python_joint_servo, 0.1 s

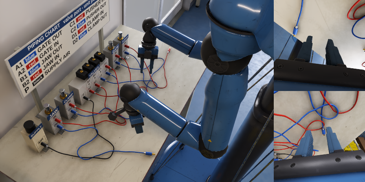R joints -2 4 98 20 -109 -107, 430 -132 100, -14 31 -94, -91 -42 0, 34. L joints -3 -16 120 8 -111 -136, 303 177 101, -14 -12 -98, 62 -78 1, 34. Torso joints 715. Base. Camera 43 733 1030, 29 -59 -76, -87 -49 4
right.servo_j([-0.037, 0.075, 1.707, 0.343, -1.903, -1.875])
right.gripper.move(0.034)
left.servo_j([-0.048, -0.278, 2.093, 0.135, -1.944, -2.382])
left.gripper.move(0.034)
torso.move(0.715)
base.move(0.000, 0.000, 0.000)

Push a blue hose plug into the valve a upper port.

right.servo_j([-0.109, 0.044, 1.688, 0.316, -1.887, -2.008])
left.servo_j([0.044, -0.370, 2.104, 0.068, -1.893, -2.737])
